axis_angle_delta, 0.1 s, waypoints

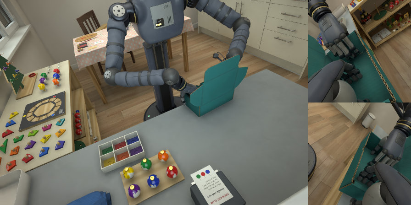R 461 -49 790, 1 -7 -100, -2 100 -7, 44, tips 16 20 124, 21 78 125, 4 80 125, -13 80 121, -27 77 109. L 474 93 778, 1 0 -100, -15 99 0, 50, tips 15 -15 125, 21 -79 125, 4 -79 125, -13 -80 121, -28 -82 109. Base. Camera 1078 -374 1410, -74 17 -65, 36 92 -17

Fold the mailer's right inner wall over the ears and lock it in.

right position: 0.1 0.0 -0.1; rotation: 0.13 0.94 0.31 0.2; gripper: 3.3; thumb: 0.0 0.5 -0.1; index: 0.0 -0.7 -0.1; middle: 0.0 -0.6 0.0; ring: 0.0 -0.1 0.0; little: 0.0 -0.5 0.0
left position: -0.2 0.1 -1.3; rotation: -0.93 0.35 -0.13 1.0; gripper: 4.7; thumb: 0.0 -0.4 0.0; index: 0.0 0.0 0.0; middle: 0.0 0.1 0.0; ring: 0.0 0.0 0.0
base: 0.0 0.0 0.0
